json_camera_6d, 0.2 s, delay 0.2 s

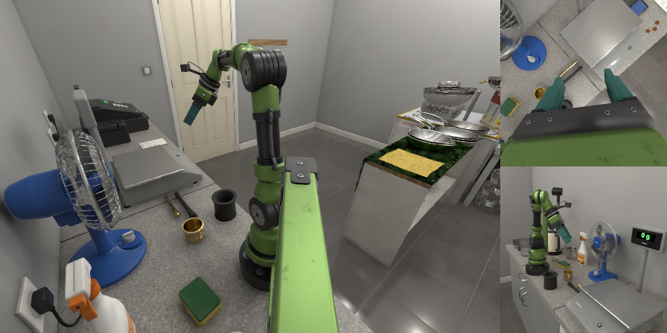R -212 -179 765, -57 71 43, -6 -55 83, 74. Camera 1441, 0 -86 -50
{"arm": {"position": [-0.212, -0.179, 0.765], "rotation": [-0.822, -0.445, -0.355, -0.060, -0.552, 0.832], "gripper": 0.074}}

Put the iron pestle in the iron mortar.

{"arm": {"position": [-0.228, -0.105, 0.772], "rotation": [-0.718, 0.018, -0.696, -0.497, -0.713, 0.495], "gripper": 0.039}}
